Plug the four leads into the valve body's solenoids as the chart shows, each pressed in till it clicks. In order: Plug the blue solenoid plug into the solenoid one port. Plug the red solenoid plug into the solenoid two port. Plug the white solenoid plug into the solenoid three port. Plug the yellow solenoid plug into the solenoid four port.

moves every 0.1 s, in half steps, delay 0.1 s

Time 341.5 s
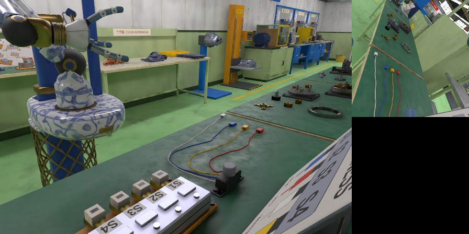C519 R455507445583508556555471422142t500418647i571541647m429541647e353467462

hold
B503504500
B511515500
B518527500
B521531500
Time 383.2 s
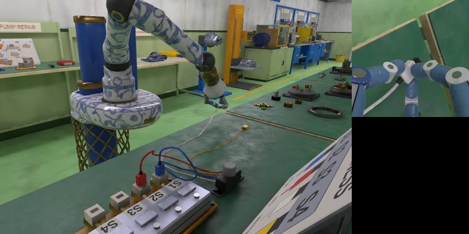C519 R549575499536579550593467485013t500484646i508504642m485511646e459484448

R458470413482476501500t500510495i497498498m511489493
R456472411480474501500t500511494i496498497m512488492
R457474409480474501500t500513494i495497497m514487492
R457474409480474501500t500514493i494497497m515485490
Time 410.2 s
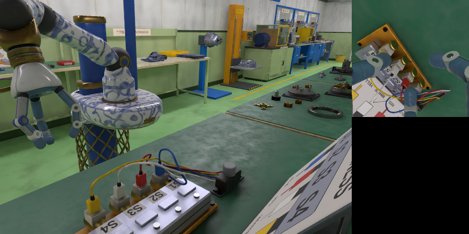C519 R438552362529593476527516595055t500465646i531518646m469518647e393493454

done
